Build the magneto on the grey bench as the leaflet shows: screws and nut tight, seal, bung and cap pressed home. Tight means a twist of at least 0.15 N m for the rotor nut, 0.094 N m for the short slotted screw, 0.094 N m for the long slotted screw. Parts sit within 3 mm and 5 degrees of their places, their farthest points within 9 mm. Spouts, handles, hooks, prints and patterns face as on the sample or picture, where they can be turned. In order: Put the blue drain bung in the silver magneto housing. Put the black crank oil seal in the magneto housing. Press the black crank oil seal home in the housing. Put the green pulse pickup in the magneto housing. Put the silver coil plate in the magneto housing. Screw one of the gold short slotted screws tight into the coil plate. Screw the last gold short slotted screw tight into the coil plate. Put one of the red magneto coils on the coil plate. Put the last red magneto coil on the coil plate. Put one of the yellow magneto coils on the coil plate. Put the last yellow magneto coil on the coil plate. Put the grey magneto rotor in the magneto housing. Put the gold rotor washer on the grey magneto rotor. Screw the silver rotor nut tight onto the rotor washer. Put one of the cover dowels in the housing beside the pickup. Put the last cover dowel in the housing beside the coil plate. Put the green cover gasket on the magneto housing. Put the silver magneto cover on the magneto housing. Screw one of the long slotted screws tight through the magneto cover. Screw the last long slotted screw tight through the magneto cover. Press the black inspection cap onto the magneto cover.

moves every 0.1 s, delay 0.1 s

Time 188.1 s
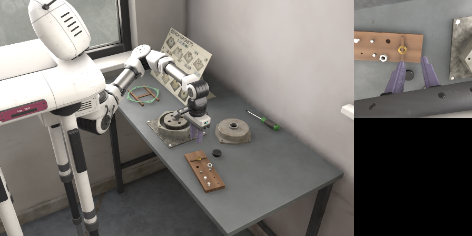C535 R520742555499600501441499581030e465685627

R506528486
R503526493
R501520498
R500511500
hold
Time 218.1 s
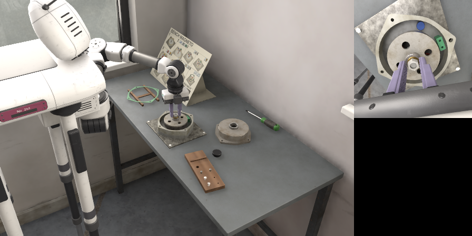C535 R498747609500600501596500529024e414682639

R500500500500500500475
hold
R500500500
hold
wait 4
R499500499500523500500e501513505
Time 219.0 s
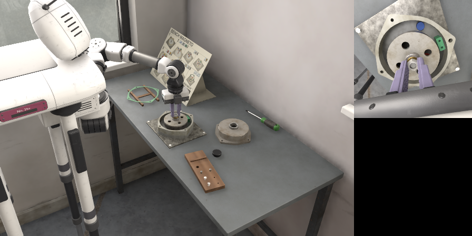C535 R498747609500600501596500530017e414682639

R499500499500545500500
R499500499500556500500
R499501499500556501500
R499501499500557501500
R499501499500557501500
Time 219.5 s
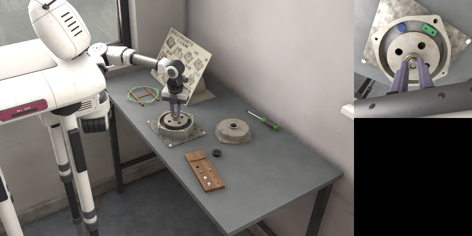C535 R498747609500600501593500462017e415690642

R499501499500557501500
R499501499499557501500
R499501499499557501500e503519504
R498501499500557501500
R498501499500557501500
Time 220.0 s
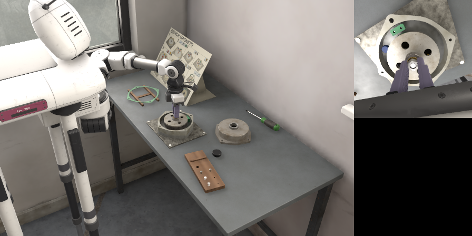C535 R498747609500600501518501402017e416698644

R498501500500557501500
R498501500500557501500e500500500
R499501500500557501500
R499501500500557501500
R499501500500557501500e500495499
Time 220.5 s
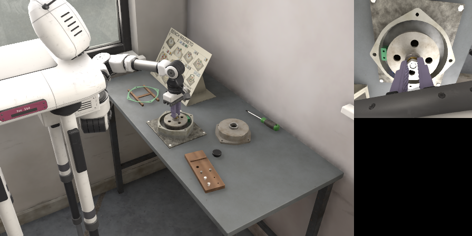C535 R498747609500600501427501431017e417702644

R499501501500557501500
R499501501500557501500
R499501501500556501500e501505501
R499501501500556500500e498494499
R500501501500556500500
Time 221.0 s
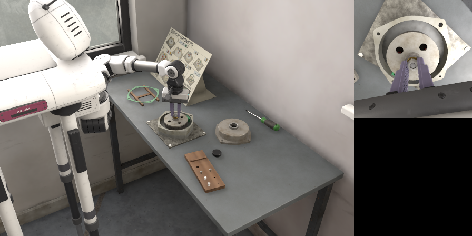C535 R498747609500600500403500524017e417704644

R500501501500557500500
R500501501500556500500e500496499
R500501500501556500500e498491499
R500501500501556500500
R500501500500553501500
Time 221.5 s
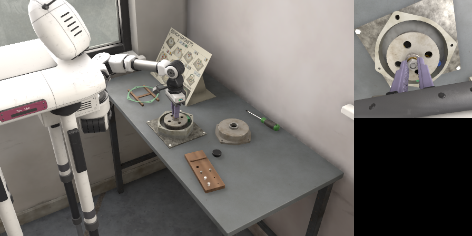C535 R498747609500600501468499595017e417702644

R500501500500536501500
R500501500500517500510
R500501500500505500507
hold
hold
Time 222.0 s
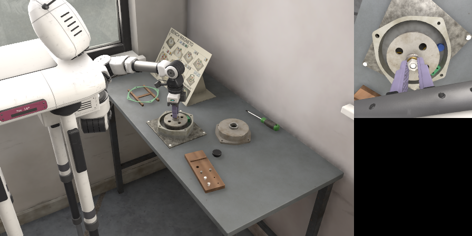C535 R498747609500600501521499598017e418705645

hold
hold
hold
hold
R501500500500478500500
R501500500500456500500
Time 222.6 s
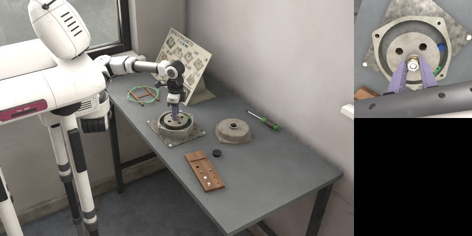C535 R498748609500600501519499598024e418705645

R500499500500444500500
R500499500500443500500
R500500500500443500500
R500500500500444499500
R499500500500444500500
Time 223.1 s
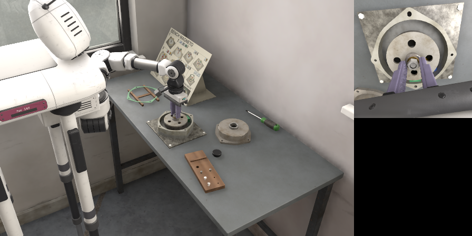C535 R498748609499600501429499570024e417698644

R500500500500444500500
R500500500500443500500
R500500501500443500500
R500500500500443500500
R500500500500444499500
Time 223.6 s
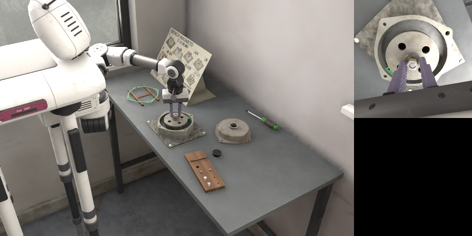C535 R498748609500600500402500478024e415690642

R500500500501444500500e498493498
R500500500500444500500
R500500500500443500500e500497499
R500499501500443500500e499502501
R500500500500444499500
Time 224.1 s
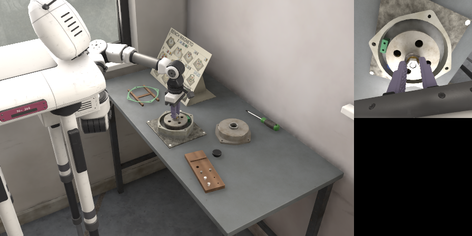C535 R498748609499600501466500406024e414684640

R500500500500444499500e500504501
R500500500500443500500e500501500
R500500500500443500500e501498499
R500500500500444500500e501500500
R500500499500444500500
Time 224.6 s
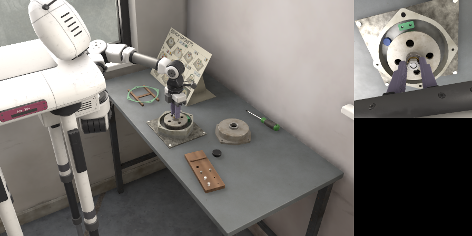C535 R498748609500600501561501420024e414685640

R500500500500444500500e501504501
R500500500500443500500e500502500
R500500500500443500500e500505502
R500500500500447500500e501502501
R500500500500464500500
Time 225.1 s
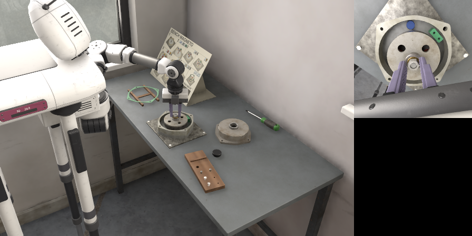C535 R498747609500600500600500508024e414685640

R500501500500483500500
R500500500
hold
hold
R500500500500500500475
hold
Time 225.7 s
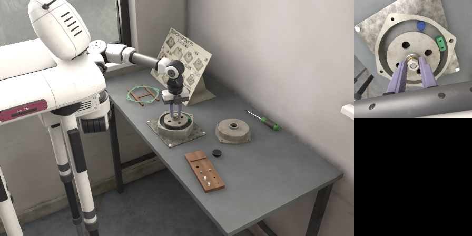C535 R498748609500600500595500531024e414685640

hold
hold
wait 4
R500500500500522500500
R500500500500545500500
R500500500500556500500e503521506
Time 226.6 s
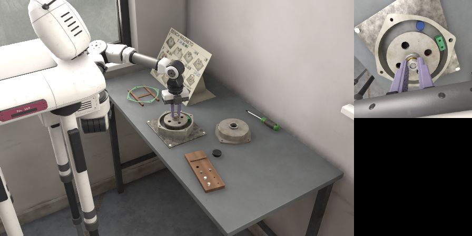C535 R498748609500600501598500521017e414686640

R500500500500556500500
R499500500500557500500
R499500500500557500500
R499500499500557500500
R499500499500557500500e505518503
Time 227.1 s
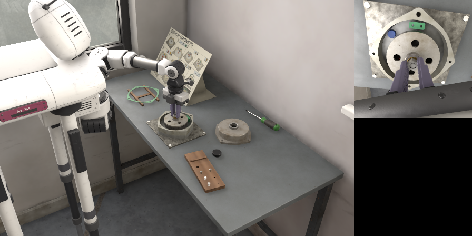C535 R498748609500600500571500429017e416696643

R499500499500557500500
R499500500500556500500
R499500500500556500500
R499500500500557500500e500496499
R499499500500557501500
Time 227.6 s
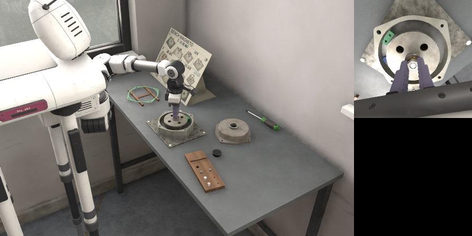C535 R498748609500600500479500402017e417704644

R499499500500557501500
R499499500500557500500e501498499
R499499500500556500500e499494499
R499499500500556500500
R500499500500557500500e500500500
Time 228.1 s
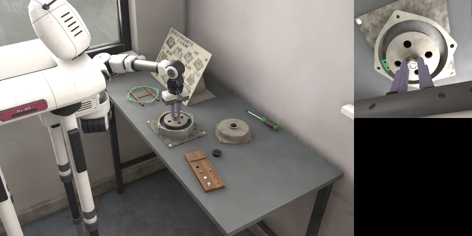C535 R498748609500600500406500466017e417702644

R500499500500557500500e499494499
R500499500500557500500
R500499500500557500500
R500499500500557500500e499498500
R500499500500556500500e499493499
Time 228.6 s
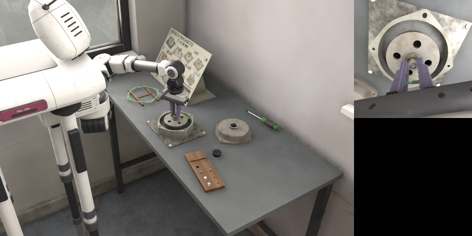C535 R498748609500600500421500561017e417704644

R500499500500556500500
R500499500500557500500
R500499500500554500500
R500499500500536500500
R500499500500517500510
